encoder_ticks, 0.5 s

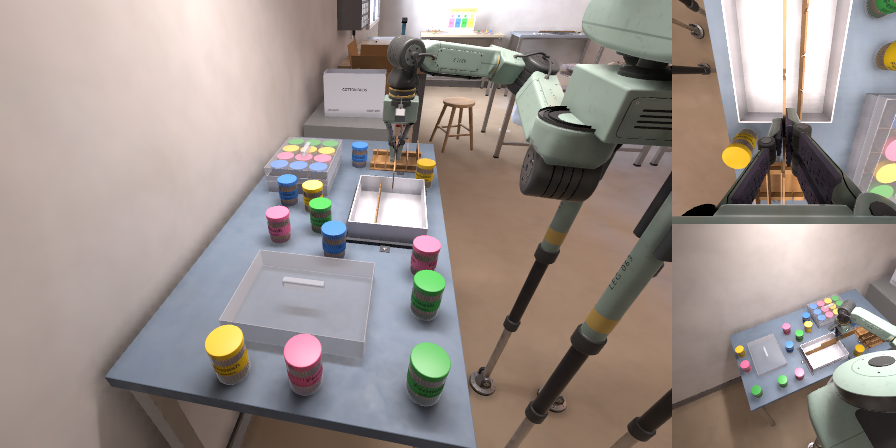R joints 96 105 -70 122 -66 98 -62, 545 -198 144, 1 -1 -100, 100 3 1, 2. Torso joints 597. Base. Camera 526 656 506, 18 -80 -58, -98 -21 -1
3144,3248,1257,3434,1292,3167,1348,2,597,0,0,2048

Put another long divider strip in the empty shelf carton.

3110,3284,1296,3546,1362,3118,1501,0,597,0,0,2048
